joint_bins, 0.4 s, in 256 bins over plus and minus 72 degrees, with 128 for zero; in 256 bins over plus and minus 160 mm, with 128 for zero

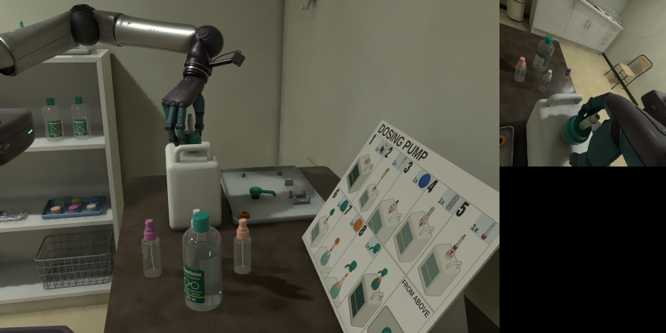R joints -54 75 -82 79 35 90 104, 537 19 192, 4 -6 -100, -56 -82 3, 59, tips 10 8 124, 24 81 126, 6 82 126, -10 42 58, -22 41 52. Torso joints 671. Base. Camera 597 -960 475, 8 94 -34, 100 -8 1

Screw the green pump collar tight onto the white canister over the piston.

109 111 134 161 123 65 64 144 130 131 129 128 124 128 128 126 128 128 127 132 129 128 130 128 128 128 128
